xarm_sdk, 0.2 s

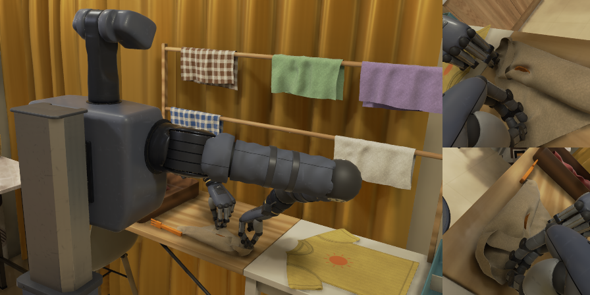R 412 -240 23, 0 0 -100, 8 100 0, 0, tips 16 45 122, 23 57 125, 6 53 124, -10 43 56, -22 42 51. L 489 -89 15, -3 -4 -100, 53 85 -5, 0, tips 17 -44 122, 24 -57 124, 6 -54 123, -10 -43 56, -22 -41 51. Base. Camera -715 -689 680, 86 43 -28, 46 -89 4
right.set_servo_cartesian([411.5, -240.4, 22.9, -179.9, 0.1, 175.3])
right.set_gripper_position(0)
right.move_thumb(15.9, 44.6, 122.1)
right.move_index(23.3, 56.6, 124.8)
right.move_middle(6.1, 53.2, 123.7)
right.move_ring(-10.0, 43.2, 56.1)
right.move_little(-21.8, 41.6, 51.0)
left.set_servo_cartesian([489.2, -88.6, 15.4, -177.2, 0.0, 148.1])
left.set_gripper_position(0)
left.move_thumb(17.0, -43.7, 121.5)
left.move_index(23.5, -56.8, 123.9)
left.move_middle(5.9, -53.8, 123.1)
left.move_ring(-10.2, -43.1, 56.0)
left.move_little(-21.9, -41.4, 50.9)
base.move(0.0, 0.0, 0.0)

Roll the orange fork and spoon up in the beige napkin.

right.set_servo_cartesian([411.6, -240.1, 29.9, -179.9, 0.1, 175.3])
right.move_thumb(16.9, 54.4, 118.1)
right.move_index(22.0, 50.8, 122.2)
right.move_middle(5.8, 49.1, 121.6)
right.move_ring(-10.1, 43.5, 56.0)
right.move_little(-21.4, 41.4, 51.4)
left.set_servo_cartesian([486.9, -87.0, 25.0, -177.2, 0.0, 149.3])
left.move_thumb(16.5, -51.3, 118.4)
left.move_index(22.6, -51.7, 122.1)
left.move_middle(5.8, -50.5, 121.5)
left.move_ring(-10.7, -42.7, 55.8)
left.move_little(-21.1, -40.6, 51.5)
